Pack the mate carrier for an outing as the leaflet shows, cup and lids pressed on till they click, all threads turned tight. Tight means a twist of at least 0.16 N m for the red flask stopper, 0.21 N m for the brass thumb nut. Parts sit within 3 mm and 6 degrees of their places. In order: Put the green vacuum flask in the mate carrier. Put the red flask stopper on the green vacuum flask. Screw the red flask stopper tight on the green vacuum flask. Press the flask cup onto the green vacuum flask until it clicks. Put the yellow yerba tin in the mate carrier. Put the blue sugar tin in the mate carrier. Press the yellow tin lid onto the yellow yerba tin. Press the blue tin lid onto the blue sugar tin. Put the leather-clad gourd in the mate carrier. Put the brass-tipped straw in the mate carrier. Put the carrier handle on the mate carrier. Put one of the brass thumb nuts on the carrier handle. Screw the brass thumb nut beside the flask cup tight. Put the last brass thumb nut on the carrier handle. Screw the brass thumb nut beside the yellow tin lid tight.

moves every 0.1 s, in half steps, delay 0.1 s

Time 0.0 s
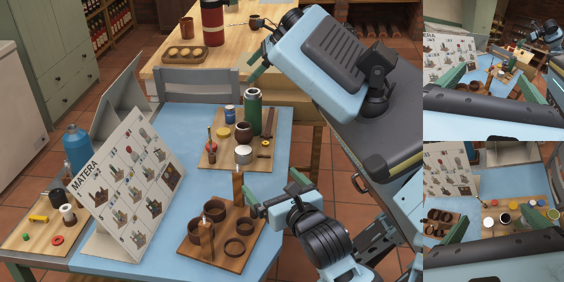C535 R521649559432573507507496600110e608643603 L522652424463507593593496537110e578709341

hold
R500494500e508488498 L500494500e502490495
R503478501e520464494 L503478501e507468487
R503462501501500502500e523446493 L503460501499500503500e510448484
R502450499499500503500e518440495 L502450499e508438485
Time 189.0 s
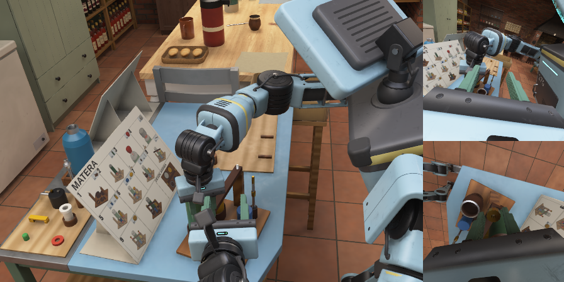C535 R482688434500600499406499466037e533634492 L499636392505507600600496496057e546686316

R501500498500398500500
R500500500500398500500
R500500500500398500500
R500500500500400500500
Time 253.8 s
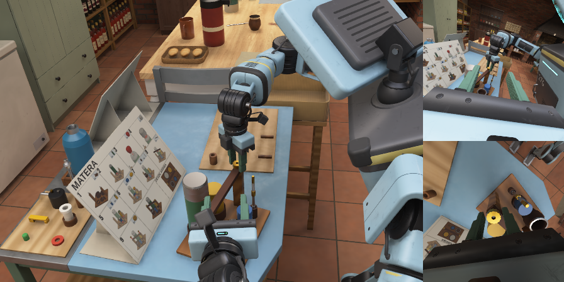C535 R506689485499600501556501417037e550631547 L499636392505507600600496496057e546686316

hold
R500500500
hold
R500500500500508500500
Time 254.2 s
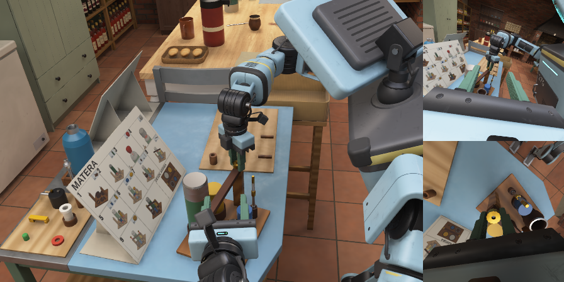C535 R506689485499600501556501417027e550631547 L499636392505507600600496496057e546686316

R500500500500546500500
R500500500500586500500e500488497
R500500500502602501500
R500500500502606501500
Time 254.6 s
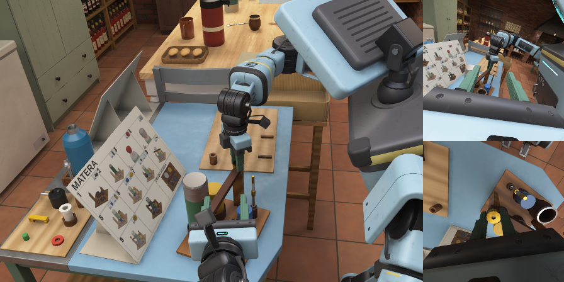C535 R506689484500600500525500403027e550630547 L499636392505507600600496496057e546686316

R499500502500606503500
R499500502502606501500
R499500502502606501500e501486498
R499500502502606501500
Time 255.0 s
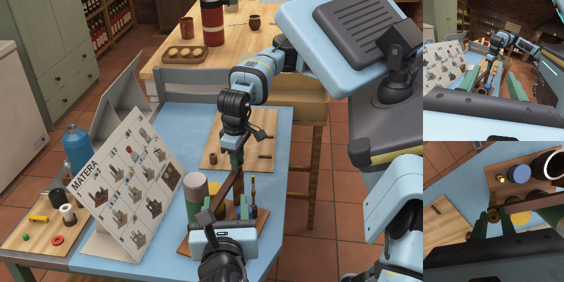C535 R506689484500600500447500415027e550629547 L499636392505507600600496496057e546686316

R500500503503606502500
R500500503503606502500
R500500503502606501500e501488498
R500500503502606501500
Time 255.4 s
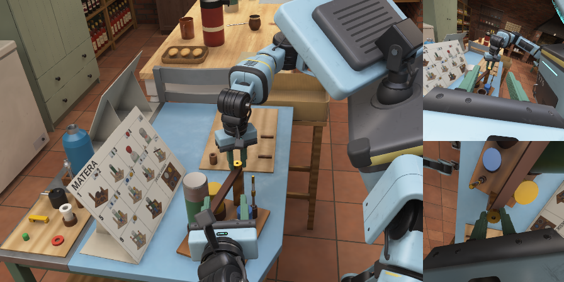C535 R506689484500600500402500479027e550627547 L499636392505507600600496496057e546686316

R500500503502606501500
R500500503502606501500e501484496
R500500503502606501500
R502500504502606501500
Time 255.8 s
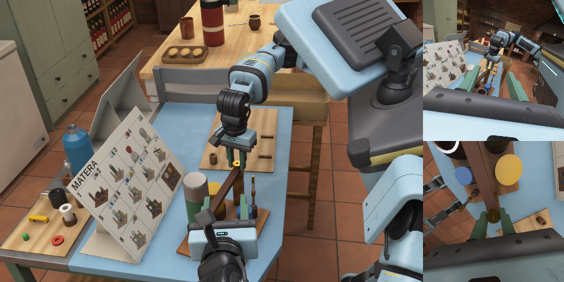C535 R505689484500600500418500557027e550624546 L499636392505507600600496496057e546686316

R503498502503606502500
R503498502503606502500e502482497
R503498502502606501500
R503498502502602501500
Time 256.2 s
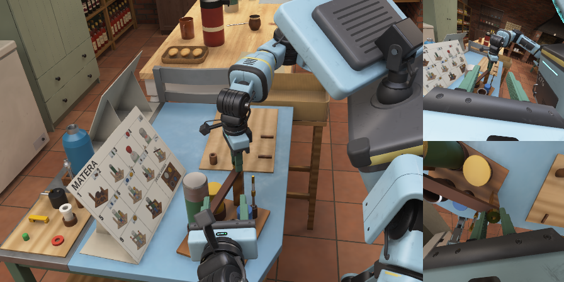C535 R505689484500600500485500599027e550622546 L499636392505507600600496496057e546686316

R502498501503592500500
R502498501503582500500e499484494
R502498501502576501500
R502498501502576501500
